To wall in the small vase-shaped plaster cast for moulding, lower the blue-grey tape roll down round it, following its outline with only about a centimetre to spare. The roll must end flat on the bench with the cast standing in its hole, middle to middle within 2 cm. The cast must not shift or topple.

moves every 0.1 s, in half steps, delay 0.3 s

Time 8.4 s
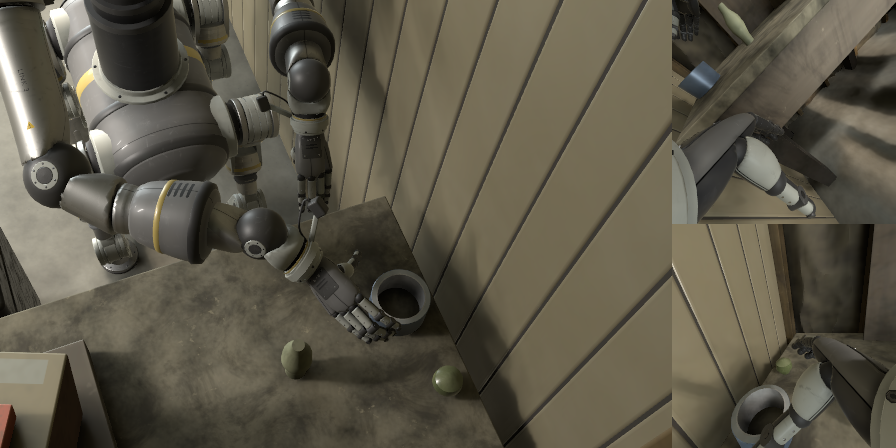C563 R540818382576560524539487409081t513472593i517607593m503607594r489607591l475603573e422798416 L512865454495600498483501599080t513510603i518411604m503410605r489410602l476412586e500837554

hold
hold
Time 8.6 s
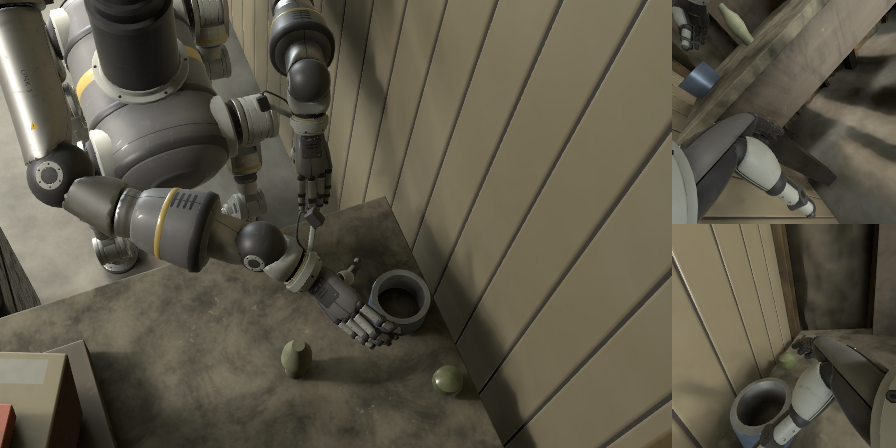C563 R541823383578557526541485410081t513472593i517606593m503607594r489607591l475603573e423799417 L512865454495600498483501599080t513510603i518411604m503410605r489410602l476412586e500837554

R508518506
R518536513
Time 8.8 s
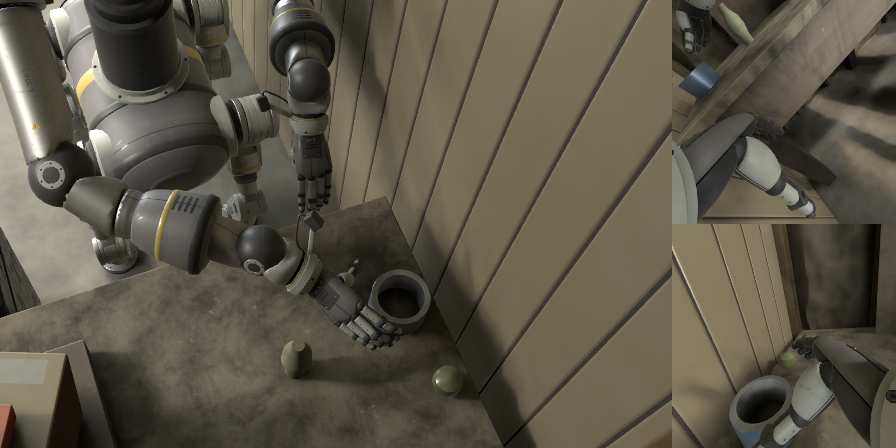C563 R542824382578556526541485410081t513472593i517606593m503607594r489607591l475603573e423800417 L512865454495600498483501599080t513510603i518411604m503410605r489410602l476412586e500837554

R527548517
R532550517t500502501i500496502m500498501r500498502l500499501
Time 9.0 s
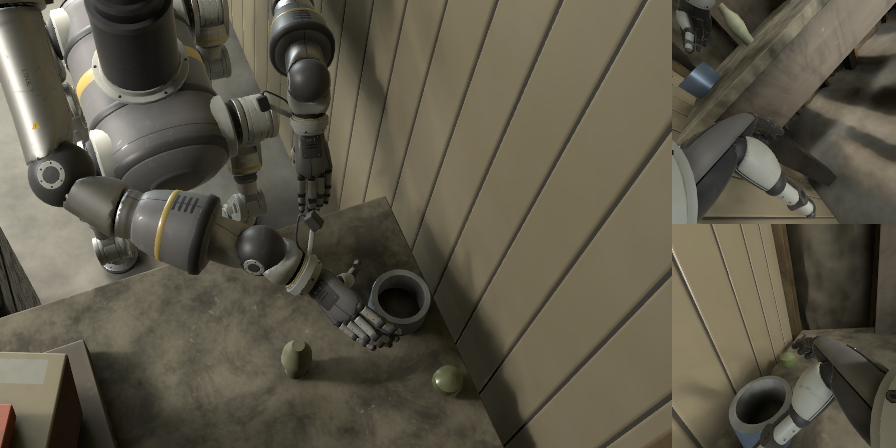C563 R542824382578557526541485410081t513472593i517606593m503607594r489607591l475603573e423799417 L512865454495600498483501599080t513510603i518411604m503410605r489410602l476412586e500837554

R531542519t500505503i500493505m500494504r500495504l501497504
R525530514r500494504
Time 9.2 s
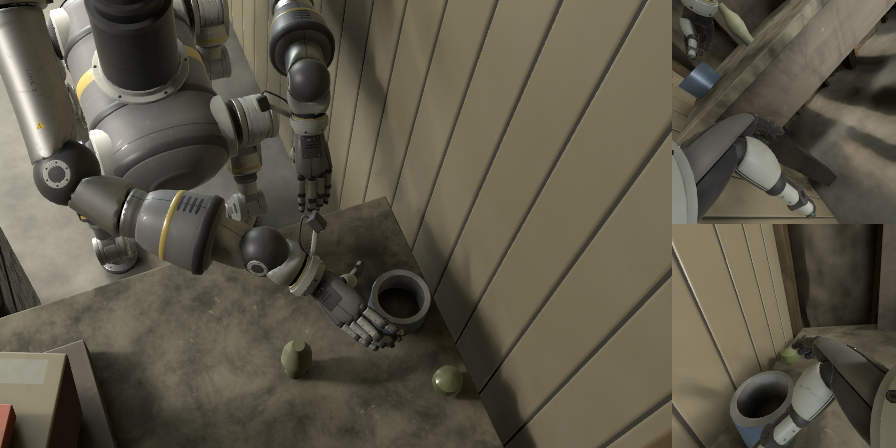C563 R543828384578557526541485410081t513472593i517607593m503607594r489607591l475603573e425801419 L512865454495600498483501599080t513510603i518411604m503410605r489410602l476412586e500837554

R515514507i500495504m500495504r500494504l501497503
Ri500497502m500496503r500496503l501496504
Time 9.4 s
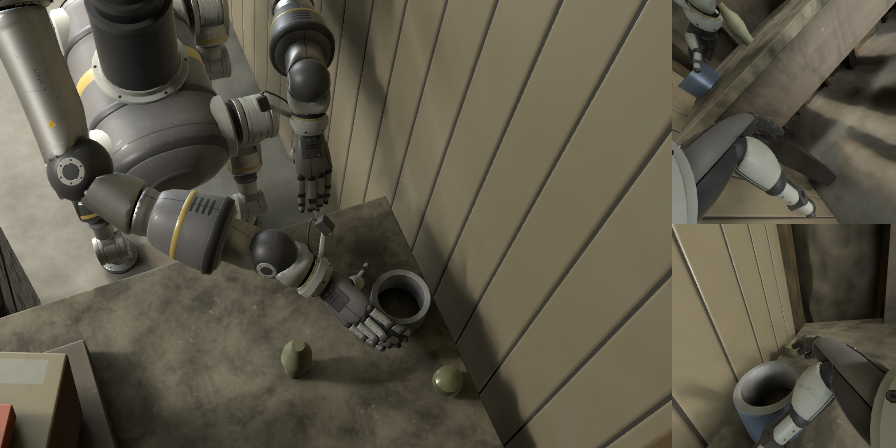C563 R547833386578557526541485410081t513472593i517606594m503607594r489607591l475602573e430803422 L512865454495600498483501599080t513510603i518411604m503410605r489410602l476412586e500837554

Rt500501501i500499500r500497502
Rt500502502m500496503r500497502l500496504
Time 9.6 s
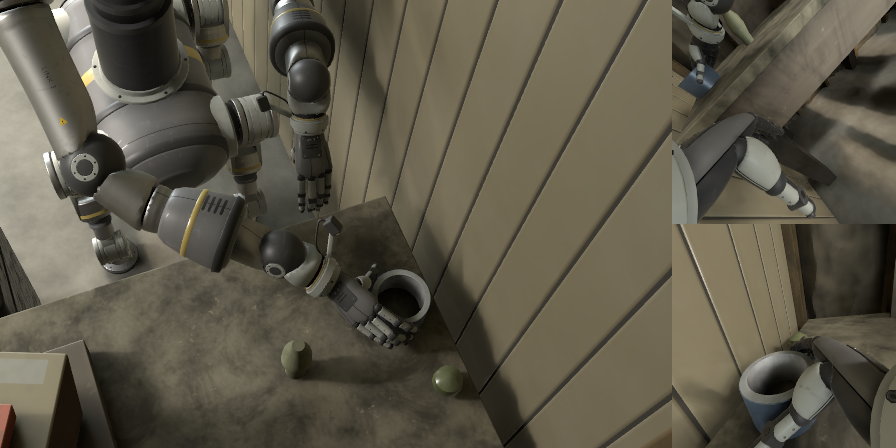C563 R550837387578557526541485410081t513476595i517601597m503603597r489603594l476600576e433803424 L512865454495600498483501599080t513510603i518411604m503410605r489410602l476412586e500837554

Rt500504503m500495503r500494503l500495504
Rt500504503m500495503r500495503
